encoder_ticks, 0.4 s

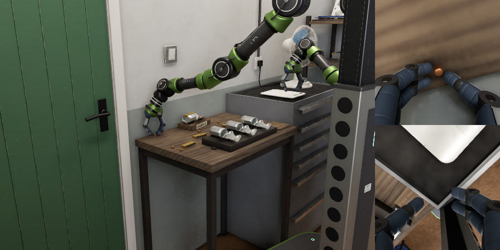R joints 7 -7 133 37 -103 131, 408 -196 187, 0 0 -100, -52 -85 0, 39, tips 0 -29 145, 12 28 146, -12 28 146. L joints 24 40 38 -35 -54 -111, 653 526 17, 6 -4 -100, 23 97 -2, 17, tips 0 18 145, 12 -16 147, -12 -17 147. Torso joints 727. Base. Camera -891 1354 558, 80 -53 -28, -56 -83 -2
2130,1967,3558,2471,873,3533,39,0,-29,145,12,28,146,-12,28,146,2325,2497,2480,1653,1431,781,17,0,18,145,12,-16,147,-12,-17,147,727,0,0,2048

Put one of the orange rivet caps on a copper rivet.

2129,1968,3558,2470,873,3534,39,0,-29,145,12,27,147,-12,27,146,2325,2498,2476,1651,1434,782,8,0,13,145,12,-11,146,-12,-11,147,727,0,0,2048
